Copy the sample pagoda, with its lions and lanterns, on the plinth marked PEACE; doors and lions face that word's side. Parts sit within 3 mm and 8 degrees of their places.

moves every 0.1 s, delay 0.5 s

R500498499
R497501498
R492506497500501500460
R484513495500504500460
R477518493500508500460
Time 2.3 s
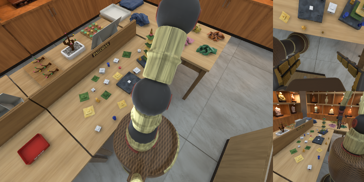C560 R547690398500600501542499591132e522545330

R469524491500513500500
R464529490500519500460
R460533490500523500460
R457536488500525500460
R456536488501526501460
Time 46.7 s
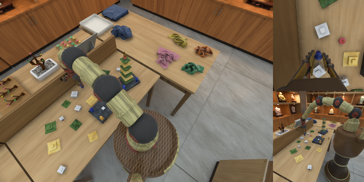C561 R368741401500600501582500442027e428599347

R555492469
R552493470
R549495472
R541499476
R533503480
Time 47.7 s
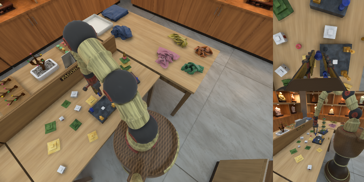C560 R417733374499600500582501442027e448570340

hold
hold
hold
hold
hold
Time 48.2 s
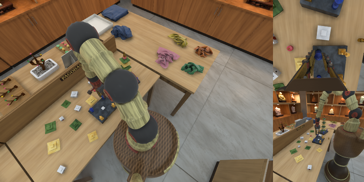C561 R422739372500600500582500442027e448573342

hold
R501501499
R502503500
R502505500
R501504500
R501503499
R500501499
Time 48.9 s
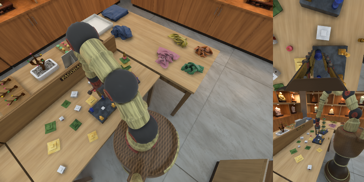C560 R422739372500600500582500442027e448573342

R500500499
hold
hold
hold
hold
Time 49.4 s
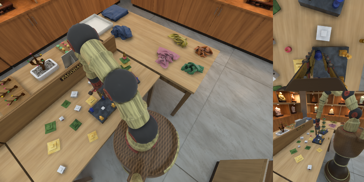C561 R422742372500600500582500442027e447575343

hold
hold
hold
R500498499500500500515
hold
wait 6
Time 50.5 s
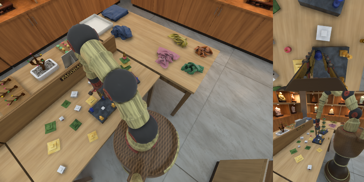C561 R422742372501600500582499442027e447576344

hold
hold
R501490500
R503482501501501500500
R511476507501503501500
R522477513500506500537
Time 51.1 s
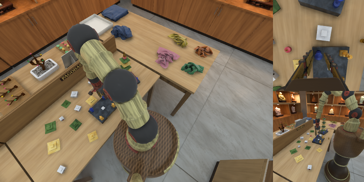C560 R422742372500600500582500442043e447575344

R530483521500508500500
R534493523499508500500
R529508518499507500500
R520518513500506499500
R511522506501504499500
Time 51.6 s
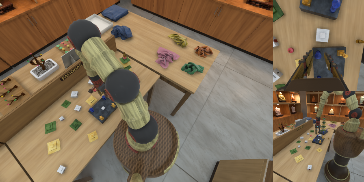C560 R427734376500600501579501439043e453569343

R505518502
R502513499
R501508498
R500503499
hold
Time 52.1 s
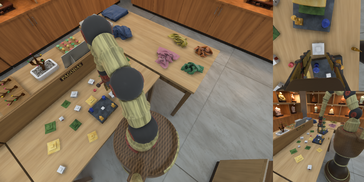C561 R438739384500600499571500430066e459573350

R501499499
hold
hold
hold
R501505500
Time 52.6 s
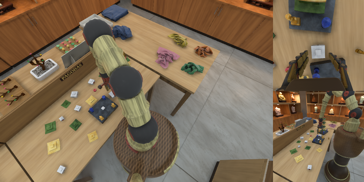C561 R439744385500600500571500430080e459577352

R502512502
R502518501
R501517501500500500486
R501514499
R500509499
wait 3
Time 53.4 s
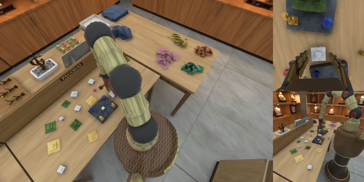C561 R439750386500600500571500430080e457583356

R501499499500500500477
hold
Re495500504
R500498499
hold
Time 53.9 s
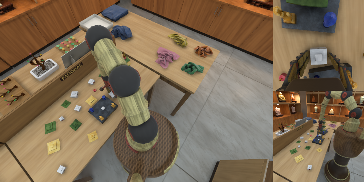C561 R440754386500600500571500430069e457585357

hold
R500490499
R500481498500499500500
R499469497500495500500
R499463494500489500500
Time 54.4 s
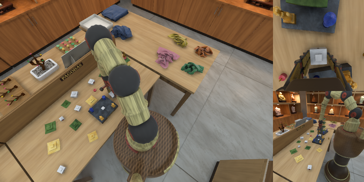C561 R440754386500600500571500430059e457585357

R496460491500479500500
R494464486500470500500
R491470482500465500500
R490476476499464500500
R488482472499464500500
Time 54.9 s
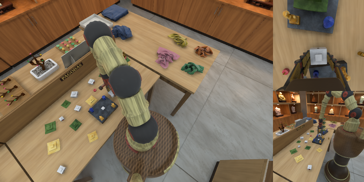C561 R439743385500600500576500436059e459576352

R486487470499464500500
R485492468499464500500
R485496468499464500500
R486500467500464501500
R486503469500465501500
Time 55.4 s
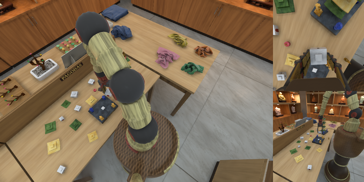C561 R434729375500600501600500491059e458564341

R487508471499467501500
R488513475499471500500
R491518481500478500500
R494521486500486501500
R498521491499493501500
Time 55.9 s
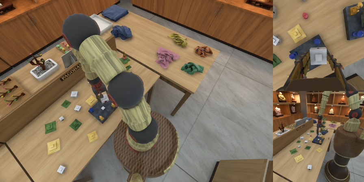C560 R426729359500600501584499554059e452561332

R500517495
R500512499
R501507500
R502503499
hold
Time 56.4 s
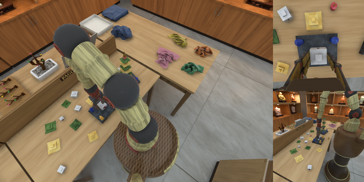C560 R422739350500600500560500580059e443569331

hold
hold
hold
hold
hold
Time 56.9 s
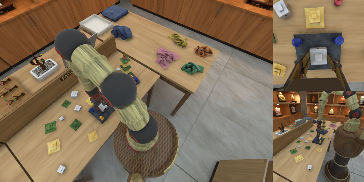C560 R422744349500600500560500580059e441573333

R500500499
R500503499
R500505499
R501504500
R501503500
R501502499
R501500499
Re493502503
hold
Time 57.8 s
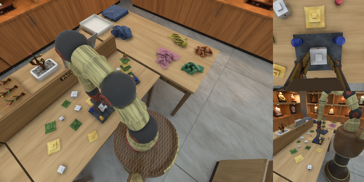C560 R422746349500600500560500580059e440575334

R501499500500500500500
hold
hold
R500499499500500500515
hold
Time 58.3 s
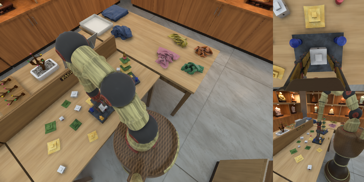C560 R422747349500600500560500580059e439576334

hold
R501499500
hold
hold
hold
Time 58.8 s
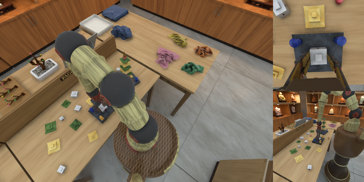C560 R422747349500600500560500580059e439576334

hold
hold
hold
R500491499
R500482501
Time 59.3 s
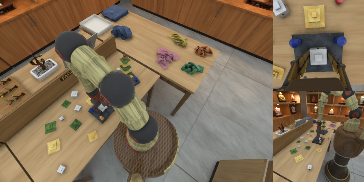C560 R422747349500600500560500580074e439576334

R500471506
R500467513500499500504
R497469526500497500500
R496476537500495500500
R495486550499493499500
R494493559500491499500
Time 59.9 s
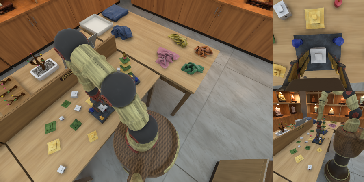C560 R422741350500600500560500580074e442571332

R493498562500491500500
R493501562501490500500
R494502561501490500500
R494504560501490500500
R493505561501490501500
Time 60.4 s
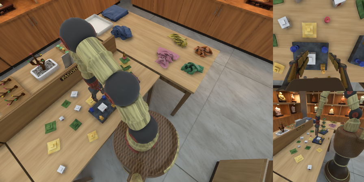C560 R419731372500600500552500586078e449567339

R493506561501490501500
R494506561501490500500
R493506560502491500500
R494506557502492500500
R494507553502493501500
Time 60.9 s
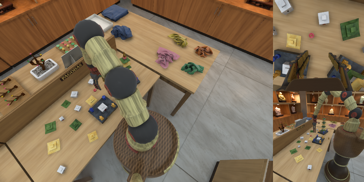C561 R415733404500600499535501594078e451579353

R495509544501495501500
R496510534501497501500
R497511522
R498511512502499500500
R499509504
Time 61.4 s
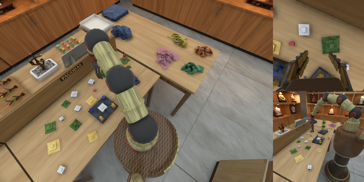C561 R412737435500600499520501598078e452598366

R500507500
hold
hold
hold
hold
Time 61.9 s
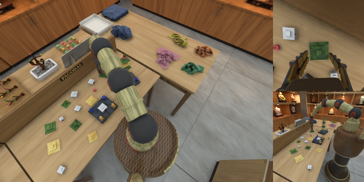C561 R410744446501600499516501599078e452612371

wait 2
R501503499
R501509499
R501512498
R501511498500500500486
R501509498
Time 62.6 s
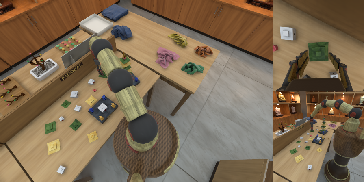C561 R410745446500600500516500599078e451613371

R501506499
hold
hold
R500498498501500501471
hold
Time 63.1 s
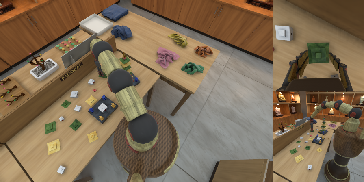C561 R410751446501600499516500599078e451618372

R501498498500500500500
hold
hold
hold
hold
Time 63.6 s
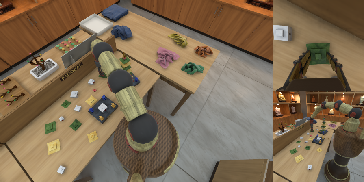C561 R410752446500600500516500599058e451618372

hold
R500490498
R500481496
R501470490500499500500
R503464479500497500500
R504465465500492500500
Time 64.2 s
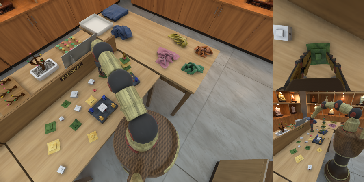C561 R410752446500600500516500599057e451618372

R506469454500488500500
R507476445499483500500
R507479440499479499500
R507484438499477499500
R507487438499477500500
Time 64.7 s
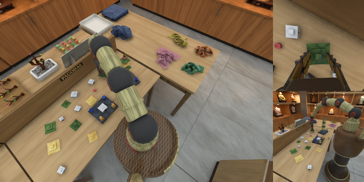C561 R411739438500600501511499599057e452601367

R507489437498477500500
R507489437499477499500
R507490437499477499500
R507492436499477500500
R508494437499477500500
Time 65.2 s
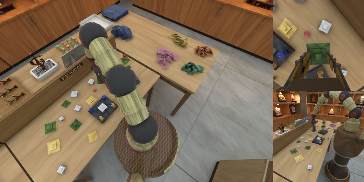C561 R415731408499600501475499597057e452579353

R508496438499478500500
R507499443499481500500
R506502448499485500500
R505506457499490499500
R504510466499494499500
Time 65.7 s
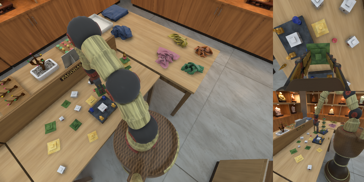C561 R418727376500600501437499578057e452565338

R503512479
R502513489
R501510496
R502507498
R501502499
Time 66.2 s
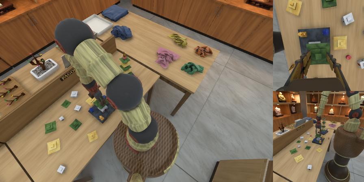C560 R421730352500600501420500561057e448563328

hold
hold
Re494499507
hold
hold
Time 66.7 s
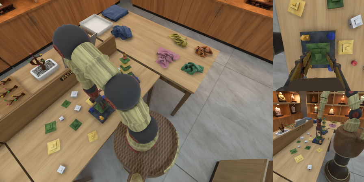C560 R422736349500600500420500560057e445567329

hold
hold
hold
hold
R502500500
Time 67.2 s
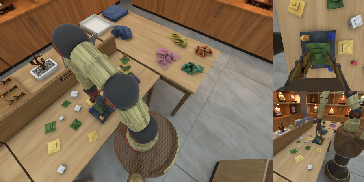C560 R422736349500600500420500560057e444566329

R502503500
R502505500
R501504500
R501503499
R501502499
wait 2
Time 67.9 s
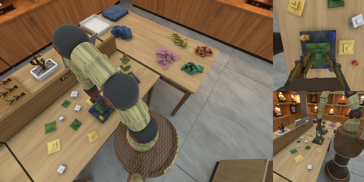C560 R422738349500600500420500560057e443568330

R501499499500500500515
hold
hold
hold
hold
hold
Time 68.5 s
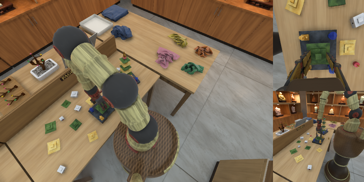C560 R422739349500600500420500560057e443569331

hold
hold
hold
hold
hold
